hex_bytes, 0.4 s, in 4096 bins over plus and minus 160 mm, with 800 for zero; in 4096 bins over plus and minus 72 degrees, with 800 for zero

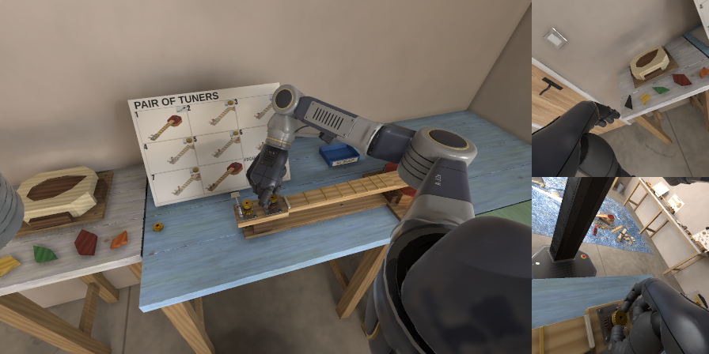R 13 470 416, -1 100 0, -47 0 -88, 10, tips 19 30 107, 17 65 108, 6 45 62, -10 43 56, -22 42 51. L -536 303 43, 0 100 0, 53 0 -85, 96, tips 15 12 123, 21 -106 124, 4 -106 125, -13 -107 122, -28 -104 102. Base. Camera 1370, 0 69 73, 100 0 0

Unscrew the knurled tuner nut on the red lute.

8057EF7FC80380AB0ACD27F47C38017F085C7F78007FE8338048018257F77FE8168078037FC800800800000800800800800800800800800800800800800800800800800800800
